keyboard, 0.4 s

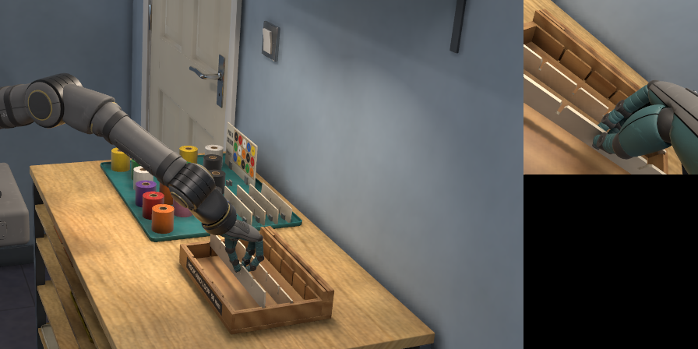R 11 733 1467, -2 99 13, 95 -3 31, 0, tips 13 33 105, 18 45 105, 3 47 105. Base. Camera 803, 2 35 94, 100 -7 0

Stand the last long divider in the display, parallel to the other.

> f23
